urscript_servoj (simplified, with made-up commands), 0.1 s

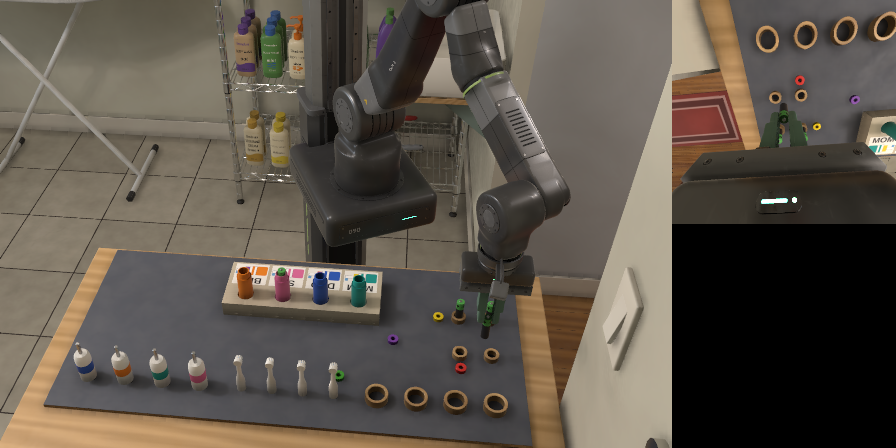R joints -9 40 83 0 57 34, 580 14 115, 0 0 -100, -43 -90 0, 12. Torso joints 504. Base. Camera 1273 -495 1026, -72 25 -65, 33 94 0
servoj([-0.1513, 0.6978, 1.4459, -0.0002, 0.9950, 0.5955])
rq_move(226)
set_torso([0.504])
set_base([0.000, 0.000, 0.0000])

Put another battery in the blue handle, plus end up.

servoj([-0.0849, 0.6101, 1.5276, -0.0008, 1.0053, 0.5291])
rq_move(255)
set_base([0.000, 0.000, 0.0002])
